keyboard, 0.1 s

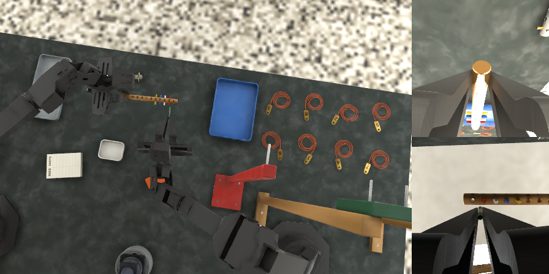R -104 856 189, 6 12 99, -100 0 6, 4. L -225 849 253, 41 91 -1, 8 -2 100, 13. Camera 965, 0 99 16, 100 0 0

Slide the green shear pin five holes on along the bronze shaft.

R> a5 f1 x1 L> x5
